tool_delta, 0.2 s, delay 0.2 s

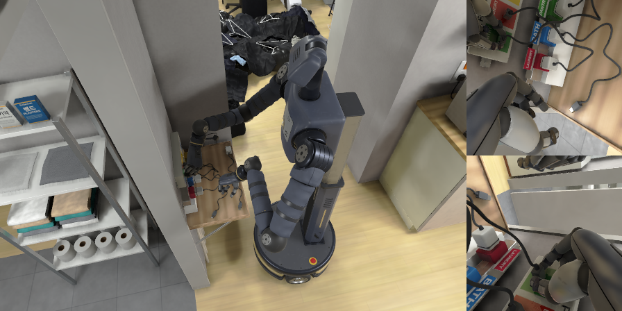R -282 1162 851, -63 76 -16, 36 10 -93, 4, tips 19 34 124, 15 62 126, 7 45 62, -10 43 56, -22 42 51. L -102 1221 769, -15 93 -34, 92 0 -40, 15, tips 15 -26 124, 15 -68 125, 7 -44 74, -10 -40 66, -22 -39 60. Base. Camera 1385, -5 78 63, 100 6 0

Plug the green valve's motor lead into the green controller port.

R500500500500500500508t499494499i499506499m500500502r500499502l501499501 L500500500500500500501t500500500i500500500m500500500r500499499l500500500
